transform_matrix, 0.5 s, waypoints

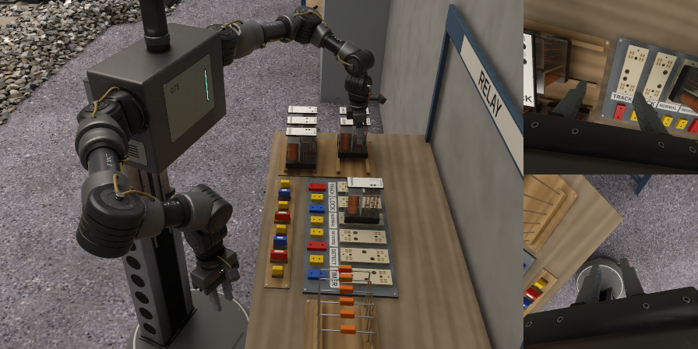R 407 -336 267, 15 -3 -99, -20 -98 0, 30. L 434 595 207, 9 4 -100, 38 -93 0, 71. Base. Camera 896 -1016 1255, -38 71 -60, 89 46 -3
right matrix: 0.969 -0.199 0.146 0.407 -0.197 -0.980 -0.033 -0.336 0.150 0.003 -0.989 0.267; gripper: 0.030
left matrix: 0.922 0.377 0.091 0.434 0.375 -0.926 0.039 0.595 0.099 -0.002 -0.995 0.207; gripper: 0.071
base: 0.000 0.000 0.000

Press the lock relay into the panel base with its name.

right matrix: 0.969 -0.199 0.146 0.407 -0.197 -0.980 -0.033 -0.337 0.150 0.004 -0.989 0.267
left matrix: 0.921 0.378 0.092 0.373 0.376 -0.926 0.041 0.732 0.100 -0.003 -0.995 0.201
